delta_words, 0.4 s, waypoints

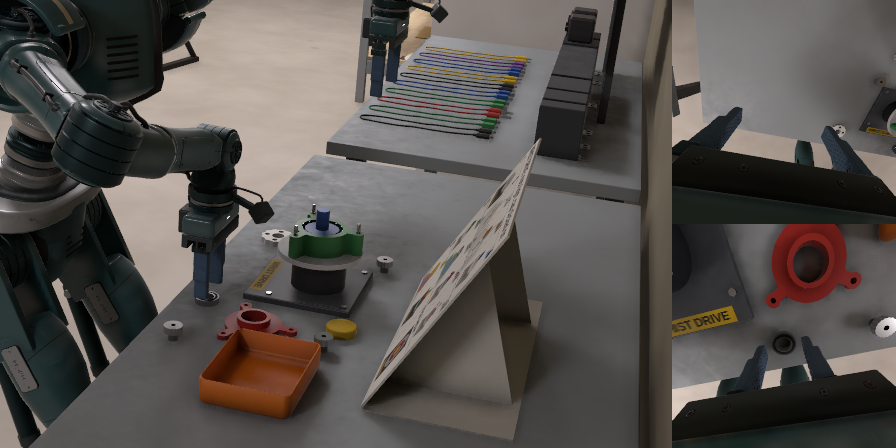R -134 689 1477, 0 100 0, -26 0 -97, 48. L 125 478 1923, 0 100 0, -27 0 -96, 110. Base. Camera 1540, 3 37 93, 100 -8 0

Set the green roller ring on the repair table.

R right 10 up 108 away 5 tipaway 0 open 40 L right 0 B500500500
